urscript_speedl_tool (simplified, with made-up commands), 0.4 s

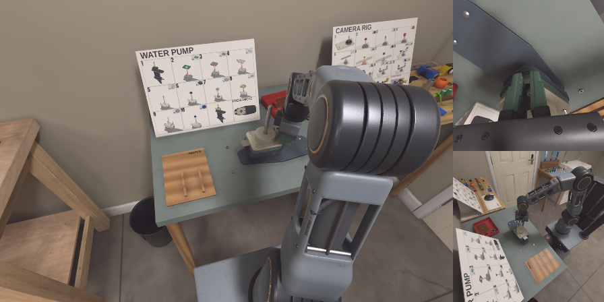R 187 492 482, -3 100 2, -38 0 -92, 9. Base. Head -14 49. Camera 590, 0 75 66, 100 0 0

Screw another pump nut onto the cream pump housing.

speedl(in_tool([-0.011, 0.028, 0.001, -0.01, -0.01, 2.14]), a=5)
rq_move(255)
set_base([0.000, 0.000, 0.000])
set_head([0.00, 0.00])
